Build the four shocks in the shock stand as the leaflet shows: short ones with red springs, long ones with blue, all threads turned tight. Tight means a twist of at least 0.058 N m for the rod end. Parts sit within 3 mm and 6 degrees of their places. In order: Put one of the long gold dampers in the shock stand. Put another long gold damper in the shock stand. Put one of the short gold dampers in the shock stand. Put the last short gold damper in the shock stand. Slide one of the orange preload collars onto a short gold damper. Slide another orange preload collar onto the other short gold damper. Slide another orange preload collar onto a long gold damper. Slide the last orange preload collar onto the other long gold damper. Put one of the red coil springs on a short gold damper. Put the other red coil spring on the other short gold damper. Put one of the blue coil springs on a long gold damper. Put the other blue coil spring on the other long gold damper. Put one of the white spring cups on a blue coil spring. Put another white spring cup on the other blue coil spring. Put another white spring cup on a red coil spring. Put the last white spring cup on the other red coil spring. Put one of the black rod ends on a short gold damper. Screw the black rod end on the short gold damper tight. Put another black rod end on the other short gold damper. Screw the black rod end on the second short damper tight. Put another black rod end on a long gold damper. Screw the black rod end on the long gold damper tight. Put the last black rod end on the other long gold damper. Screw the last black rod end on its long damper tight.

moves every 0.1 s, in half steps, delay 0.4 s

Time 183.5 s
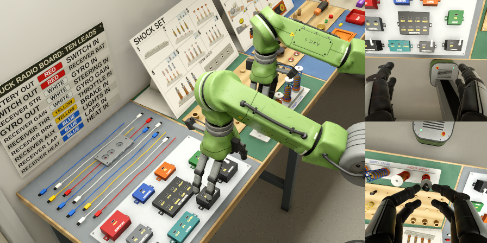C543 R544699478500600500474500403021t518482647i518519647m482518646r482482647e617654459 L508689405500600500561500579126t518574647i518426647m482426647r482574647e577649378

R514498484500378500500
R517498490500378500500
R519498493500378500500
R520500495500376500500
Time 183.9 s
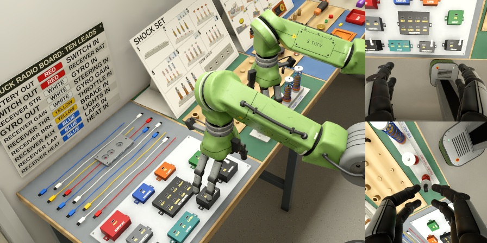C543 R544699475500600500557500418021t518482647i518519647m482518646r482482647e618652457 L508689405500600500561500579126t518574647i518426647m482426647r482574647e577649378

R522500498500376500500
R521498504500378500500
R519498507500378500500
R518498510500376500500
